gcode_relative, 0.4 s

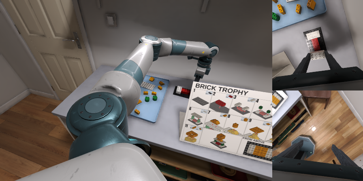R 441 -280 246, 0 0 -100, 0 -100 0, 128. L 683 509 70, -1 0 -100, 81 59 -1, 62. Base. Head 68 41. Camera 88 78 591, 28 70 -66, 93 -38 0

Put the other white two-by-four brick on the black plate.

T1 G91 G1 X-0.3 Y0.0 Z0.1
T2 G91 G1 X2.2 Y-2.2 Z-10.3 A0.1 B-0.3 C4.1 S52.4
